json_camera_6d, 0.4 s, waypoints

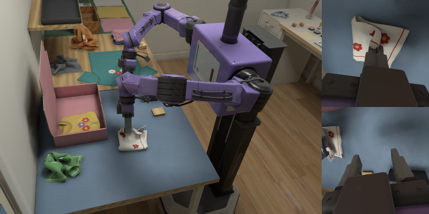R -169 -115 1295, -16 93 34, -35 -38 86, 61. L -142 100 1179, 0 96 28, -15 -27 95, 4. Base. Camera 896, 7 -76 -64
{"right": {"position": [-0.169, -0.115, 1.295], "rotation": [-0.921, -0.021, -0.390, -0.354, -0.377, 0.856], "gripper": 0.061}, "left": {"position": [-0.142, 0.100, 1.179], "rotation": [-0.989, 0.039, -0.146, -0.151, -0.274, 0.950], "gripper": 0.004}, "base": [0.000, 0.000, 0.000]}

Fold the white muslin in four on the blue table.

{"right": {"position": [-0.168, -0.114, 1.295], "rotation": [-0.919, -0.020, -0.393, -0.357, -0.376, 0.855], "gripper": 0.062}, "left": {"position": [-0.146, 0.110, 1.203], "rotation": [-0.989, 0.029, -0.144, -0.147, -0.253, 0.956], "gripper": 0.006}, "base": [0.000, 0.000, -0.001]}
